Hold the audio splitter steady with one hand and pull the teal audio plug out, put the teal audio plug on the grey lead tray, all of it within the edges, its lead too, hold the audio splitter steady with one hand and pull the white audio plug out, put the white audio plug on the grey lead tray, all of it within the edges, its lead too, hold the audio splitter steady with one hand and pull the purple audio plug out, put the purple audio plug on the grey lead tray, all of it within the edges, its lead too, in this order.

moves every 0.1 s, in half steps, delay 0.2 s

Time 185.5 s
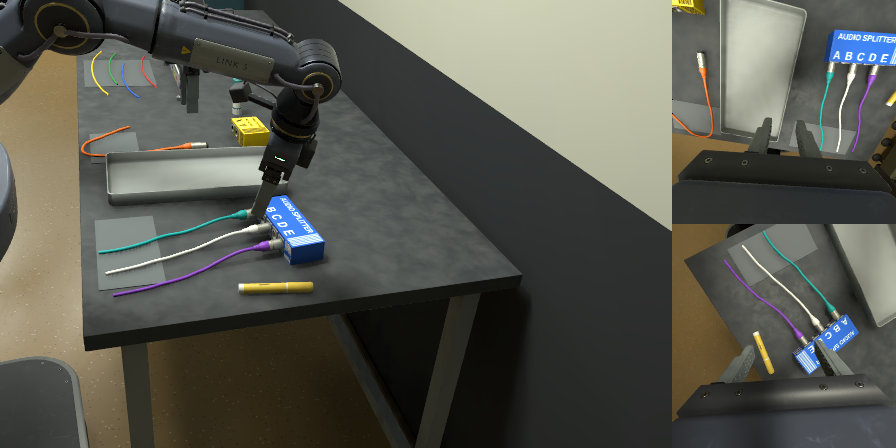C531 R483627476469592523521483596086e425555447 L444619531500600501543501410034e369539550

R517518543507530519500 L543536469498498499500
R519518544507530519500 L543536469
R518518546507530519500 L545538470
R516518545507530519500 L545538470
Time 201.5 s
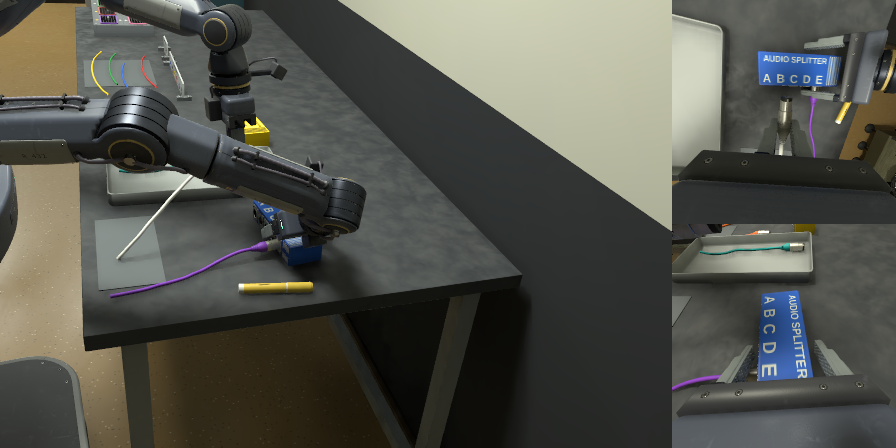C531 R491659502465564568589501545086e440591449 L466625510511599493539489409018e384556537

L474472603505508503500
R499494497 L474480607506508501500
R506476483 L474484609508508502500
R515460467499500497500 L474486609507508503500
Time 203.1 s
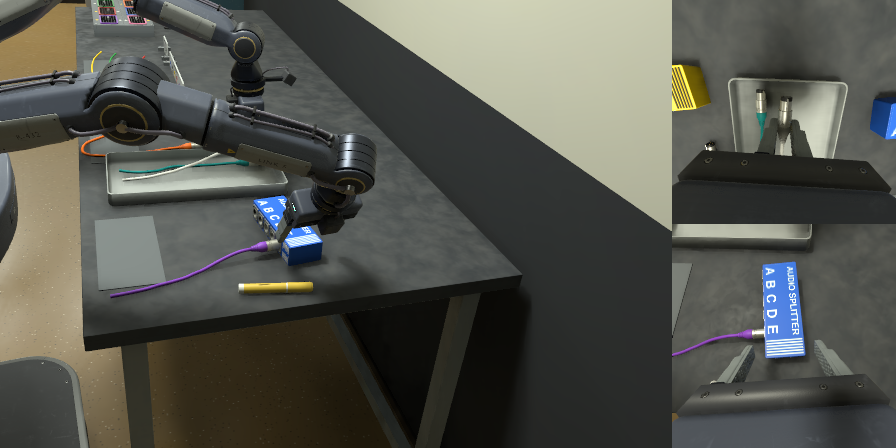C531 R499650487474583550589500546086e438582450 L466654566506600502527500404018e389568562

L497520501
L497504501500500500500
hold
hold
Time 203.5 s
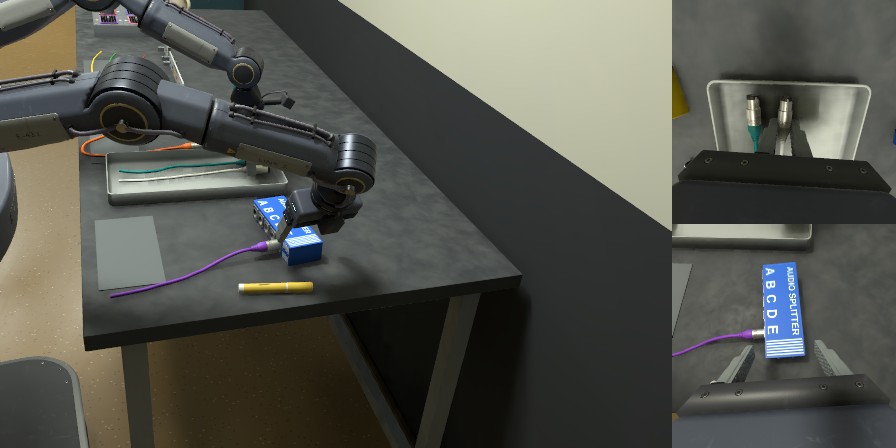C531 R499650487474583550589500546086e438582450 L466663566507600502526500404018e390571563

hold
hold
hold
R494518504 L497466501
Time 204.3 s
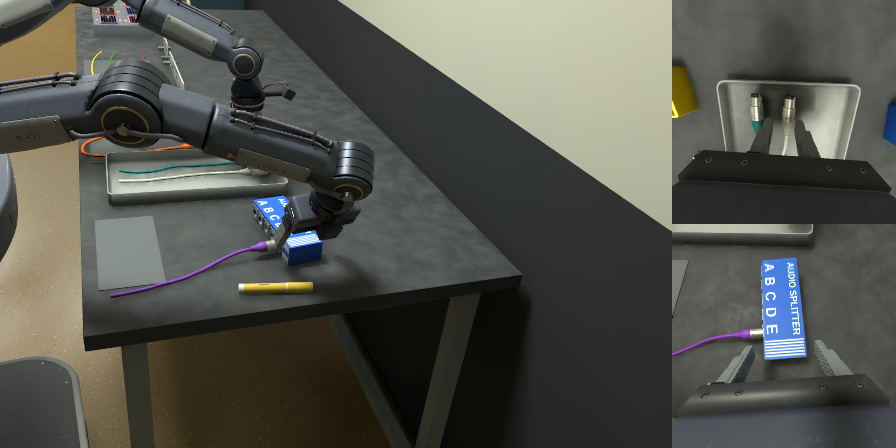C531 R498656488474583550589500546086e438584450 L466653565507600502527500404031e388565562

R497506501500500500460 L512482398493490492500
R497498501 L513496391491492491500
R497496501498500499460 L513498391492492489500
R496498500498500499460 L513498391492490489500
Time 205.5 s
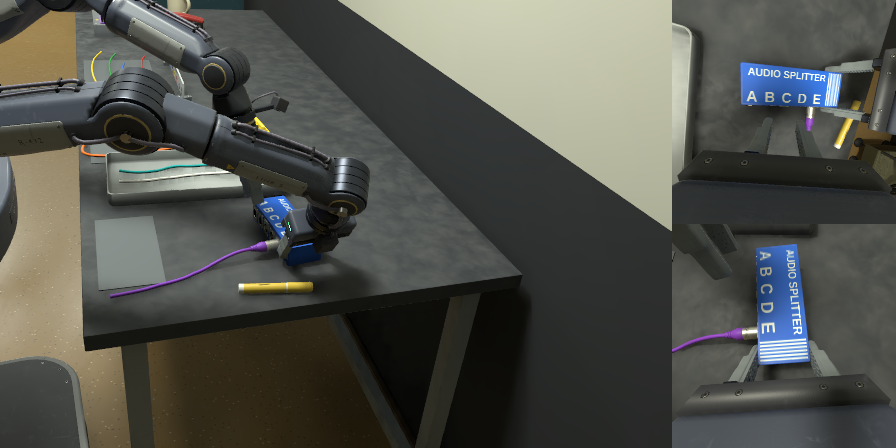C531 R497660489475583550589500545065e439585450 L476646496527596489543477413034e389567529

L518552471
L516556485
L514548493
L508528497498500499500
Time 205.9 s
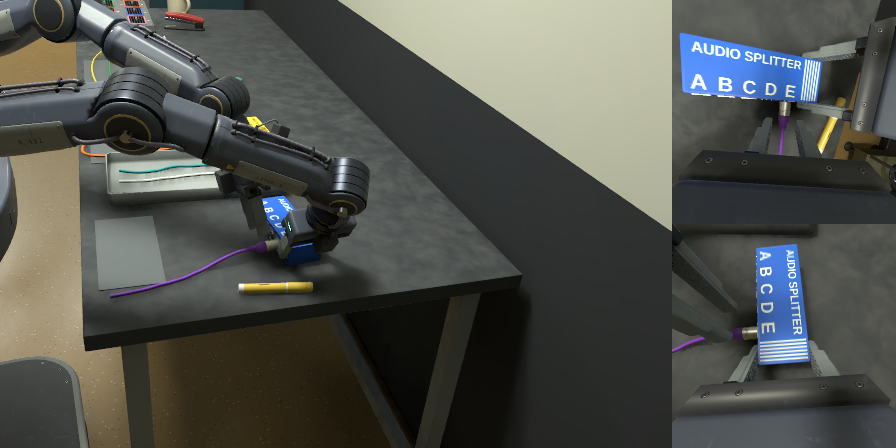C531 R497660489475583550589500545065e438585450 L480657488530595488545475414034e392579523

L500506500
hold
L496498500500500500466
L497498501
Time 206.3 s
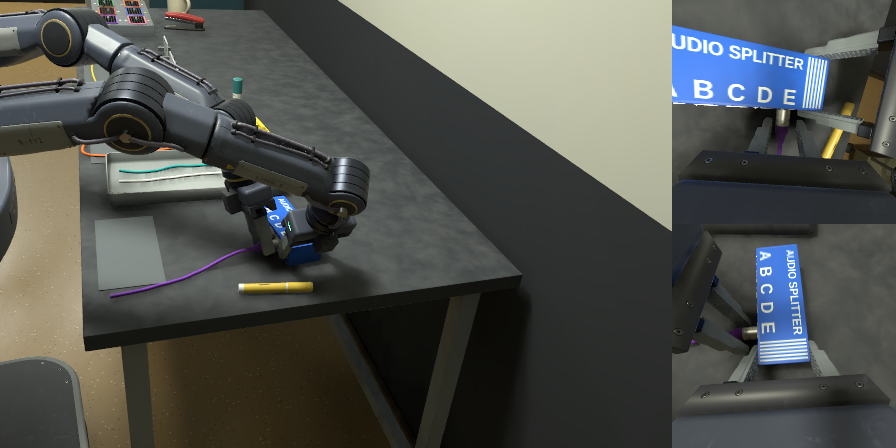C531 R497660489475583550589500545065e439585450 L482661487530595487545474414034e393584522

hold
hold
hold
hold
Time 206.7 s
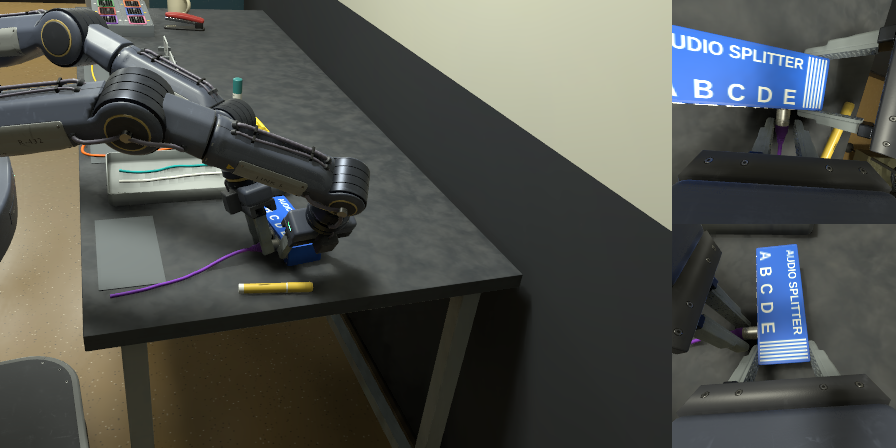C531 R498660489474583550589500545065e439586450 L482661488529595487545475414018e393584522

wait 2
L491496496
L485496493
R496498503 L479496488
L472496485
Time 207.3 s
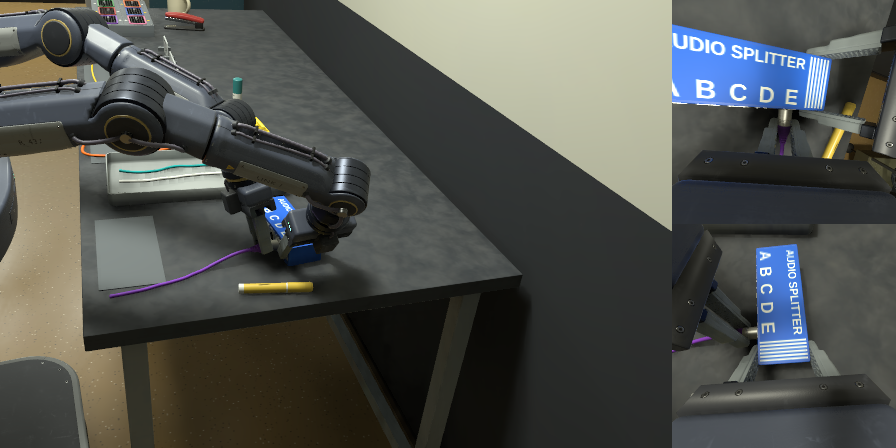C531 R497660488474583550589500546065e438585450 L481661487530595487545475414018e393582522

L465496481
L466496482
L482496492
hold
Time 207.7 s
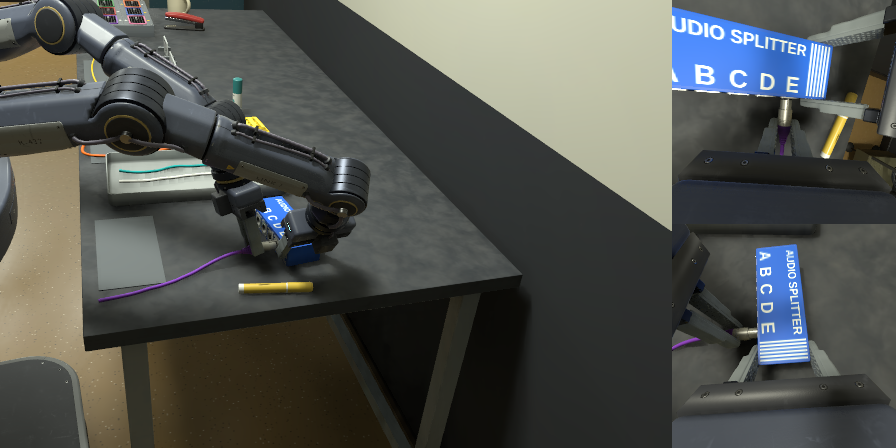C531 R497660488474583550589500546065e439586450 L475661484530595487545474414018e391576521

L496498503
hold
hold
L497464507503502499500
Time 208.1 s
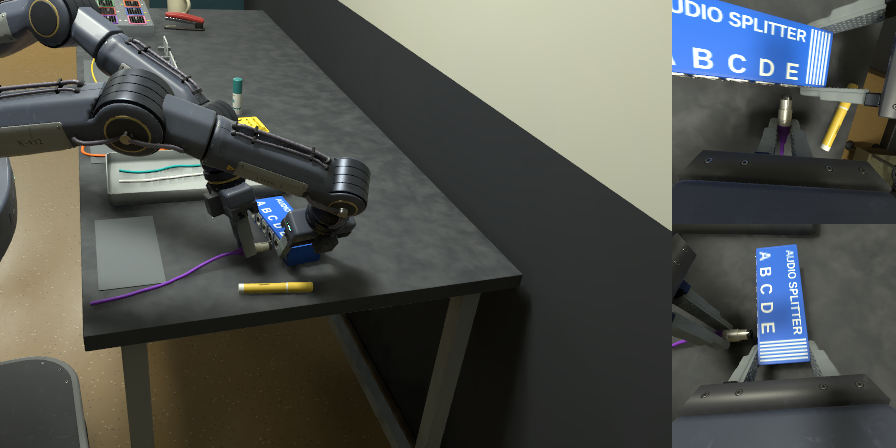C531 R497660488474583550589500546065e439586451 L475661484530595487545474414018e391576521

L494430513504504500500
L493406519504504502500
R499498502500502500521 L492398523505506503500
L489394528505506503500
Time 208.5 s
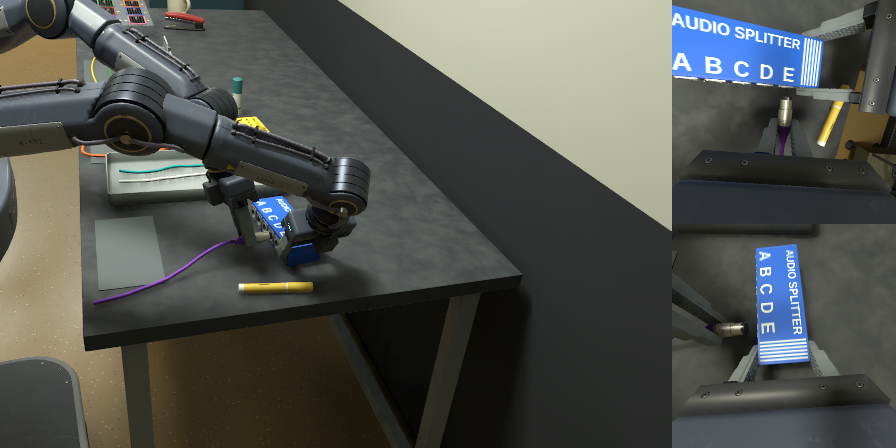C531 R497660488474583550589500546065e439586451 L474651486529595489543476413018e388568523

L487398538507506503500
L484408554507508503500
R499496502 L480418572509508504500
L474438589509508504500
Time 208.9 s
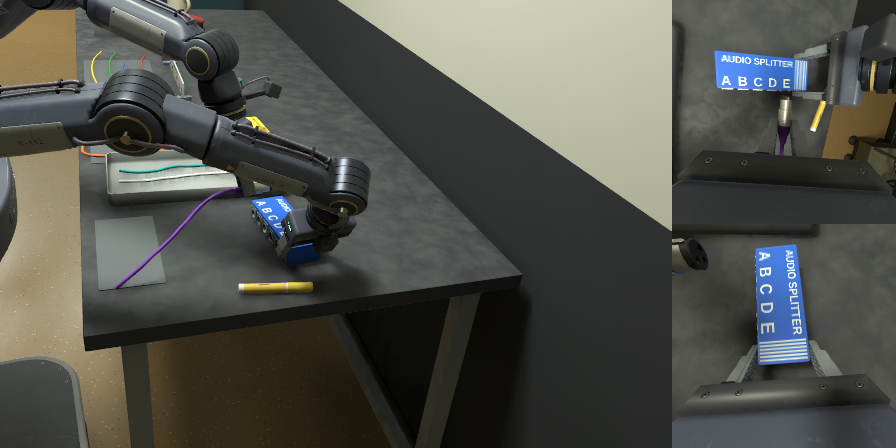C531 R497661489474583550589501546083e439586451 L473629493527596492539481410018e384558528

L472456602509508504500
L472470608509510504500
R496494498 L470480607511510505500
R504468486 L470484607512508503500
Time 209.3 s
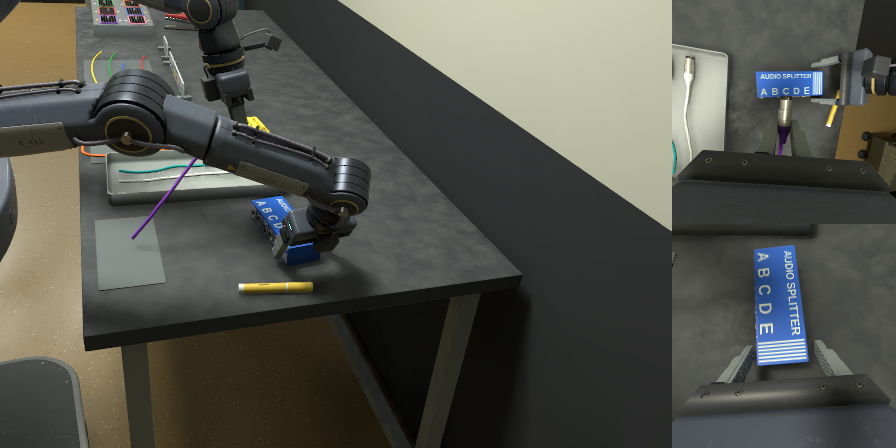C531 R497660489474583550589501545086e439586451 L468617512524597496534488407018e378548539

R509438471 L473486606510508502500
R497420454 L477498606507508503500
R481412445 L484514605509508504500
R470412442 L503546579507506503500
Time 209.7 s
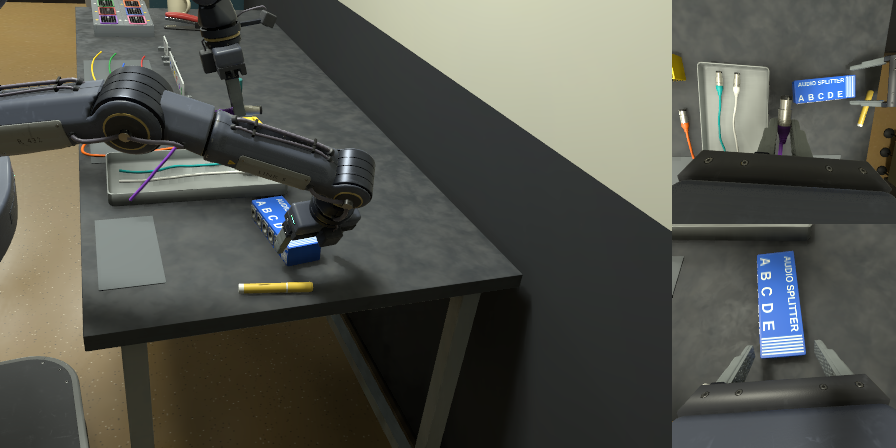C531 R499652484474583550589500545086e437581448 L462614536522598502527496404018e373543550

R463416441 L521576554
R467434452 L531592532
R473448463500498500500 L532600521501500498500
R482470481 L525604512
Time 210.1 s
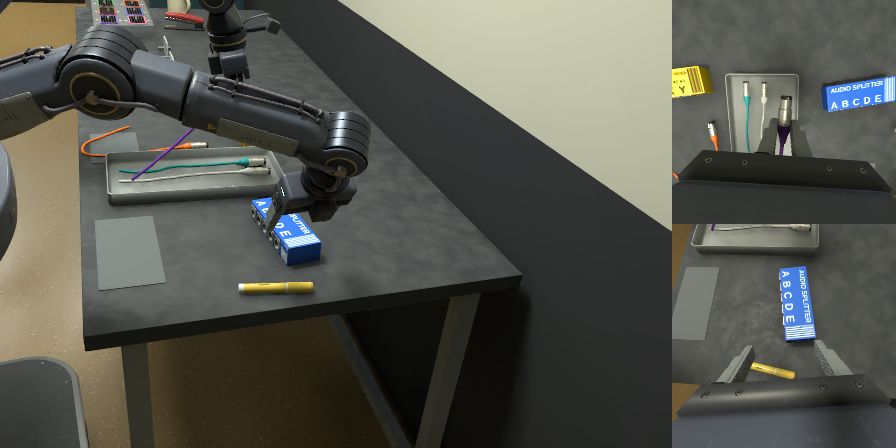C531 R493634472475583550589500545086e430566440 L465627551519598505524500403018e379550555

L515606507
L505596503
L500582500
L497562501
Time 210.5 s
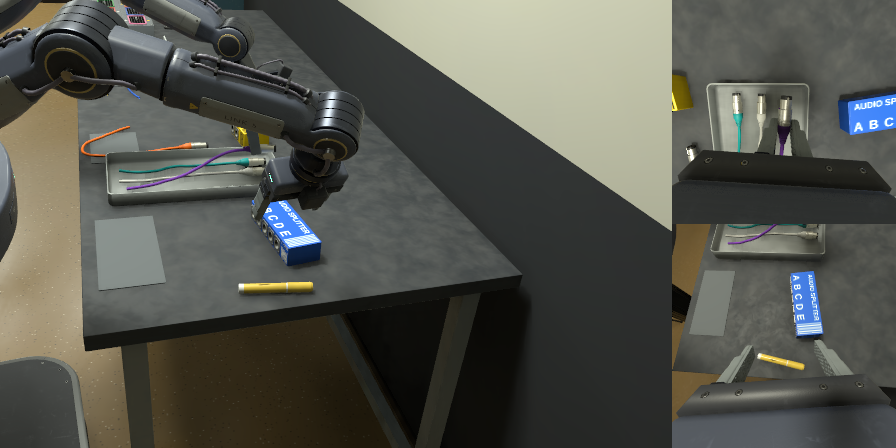C531 R490629468474583550589500546086e429563438 L470652553520598505524500403018e387561555

L497542501500500500513
L497520501
L497504501
hold
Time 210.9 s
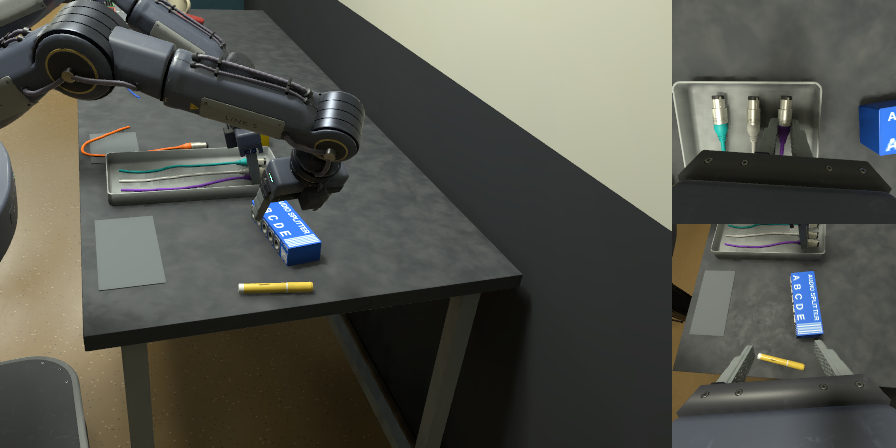C531 R490629468474583550589500546086e429563438 L470662553520598505524500403018e390566555

hold
hold
hold
hold
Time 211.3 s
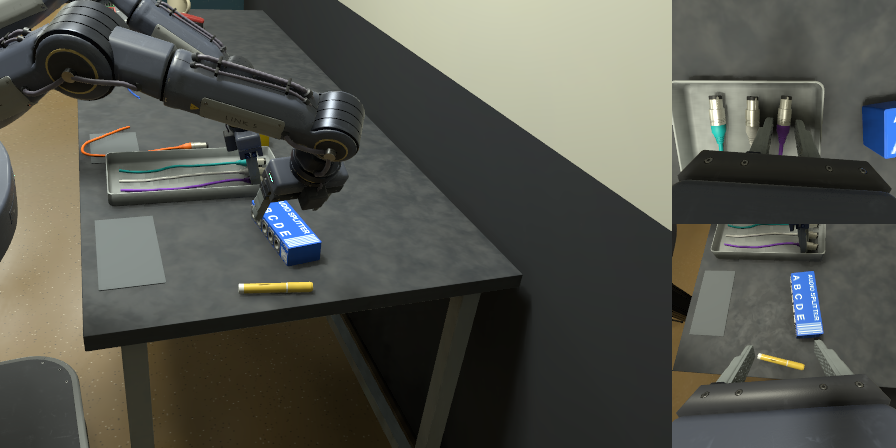C531 R490629468474583550589500546086e429563438 L470662554520598505524500403031e390566555

hold
hold
hold
hold
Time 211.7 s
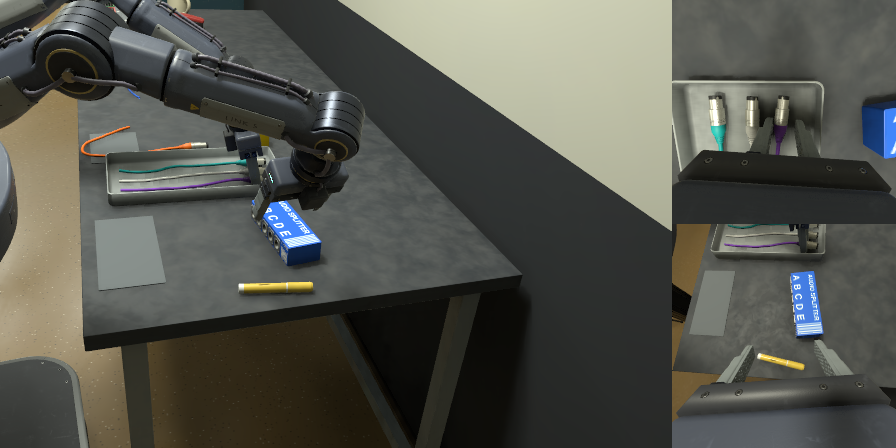C531 R490629468474583550589500546086e429563438 L470662554520598505524500403031e390566555

hold
hold
hold
hold
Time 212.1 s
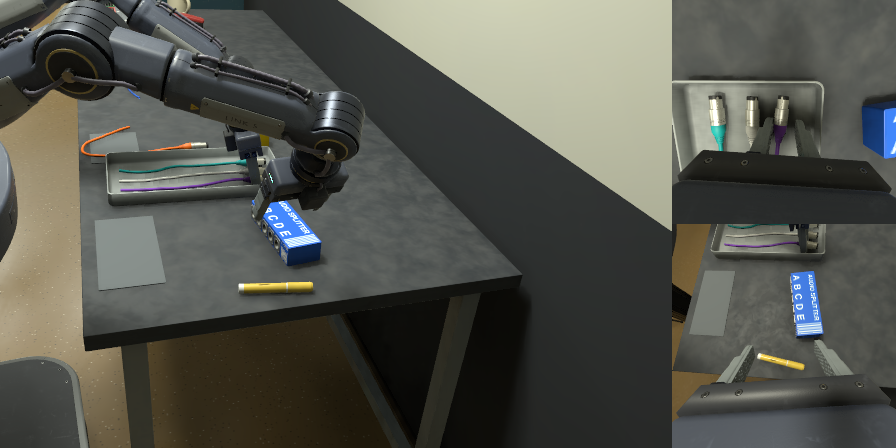C531 R490629468474583550589500546086e429563438 L470662554520598505524500403031e390566555

hold
hold
L492470498
L484438497500500500540
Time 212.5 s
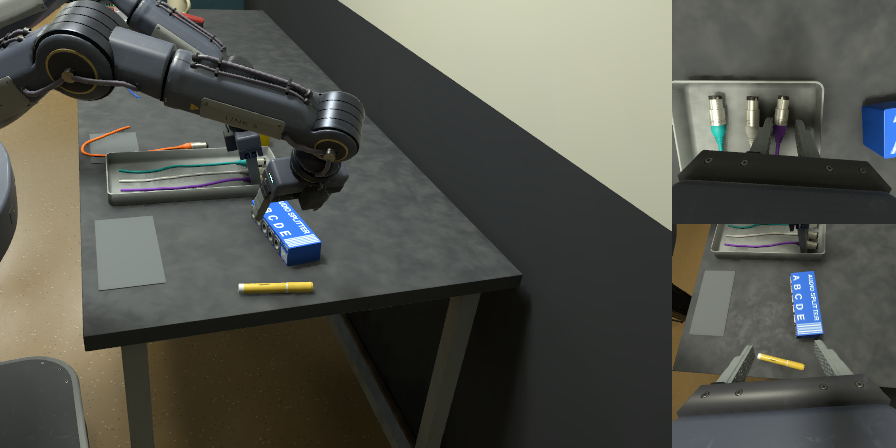C531 R490629468474583550589500546086e429563438 L470662554520598505524500403031e390566555

L476414495500500500540
L464410497500500500540
L451414497500500500540
L442424497500500500540e446438512
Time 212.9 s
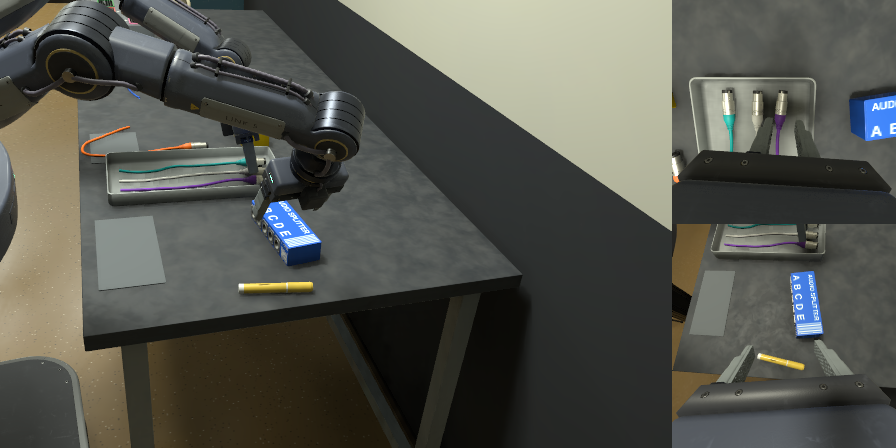C531 R490629468474583550589500546086e429563438 L467649553520598505524500403031e383554555

L444440496500500500540
L457460498499500502540
L476480500499500502540
L490494502500500500528
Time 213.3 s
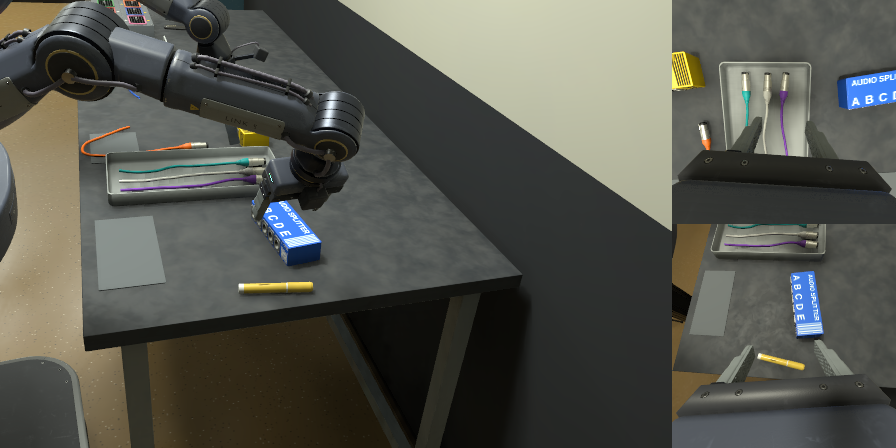C531 R490629468474583550589500546086e429563438 L456634552521598505523500403074e372543557

hold
L497498501
hold
hold
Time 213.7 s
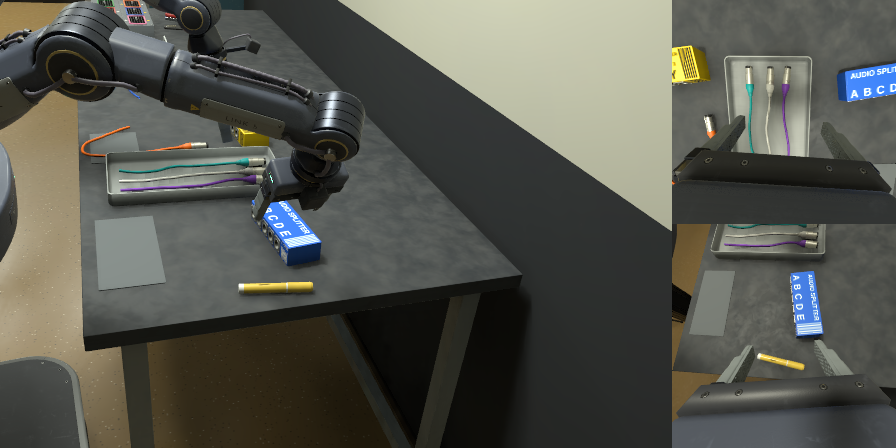C531 R490629468474583550589500546086e429563438 L454632552520598505524500403110e371542557

hold
hold
hold
hold
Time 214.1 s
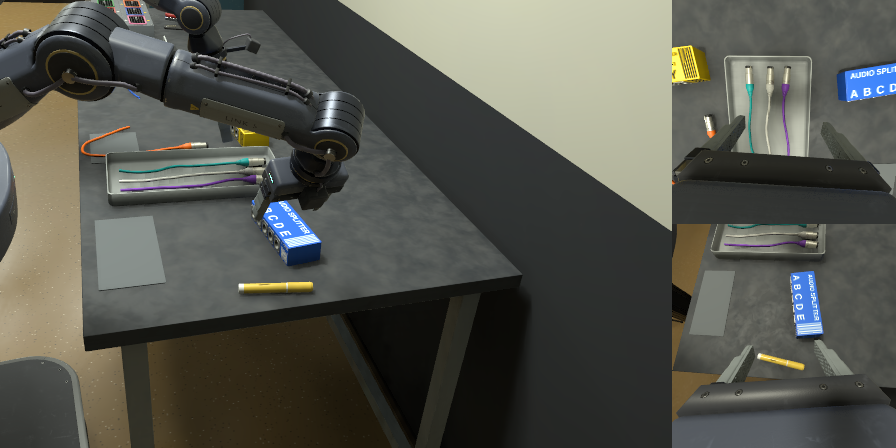C531 R490629468474583550589500546086e429563438 L454632552520598505524500403110e371542557

hold
hold
hold
hold
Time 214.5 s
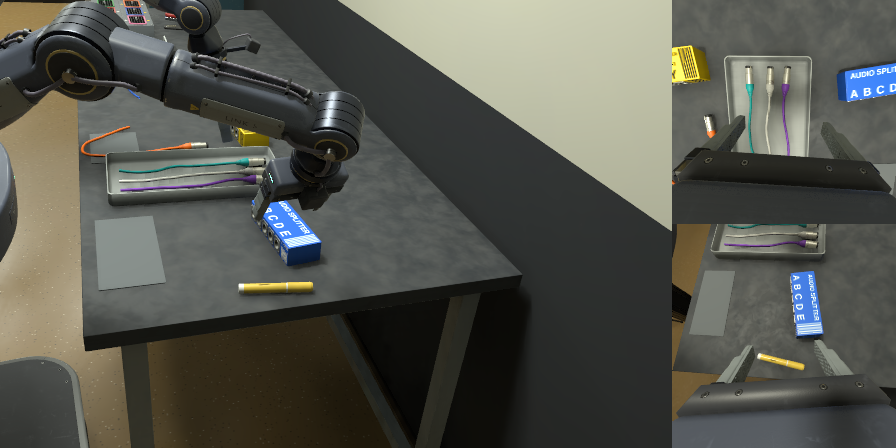C531 R490629468474583550589500546086e429563438 L454632552520598505524500403110e371542557

done
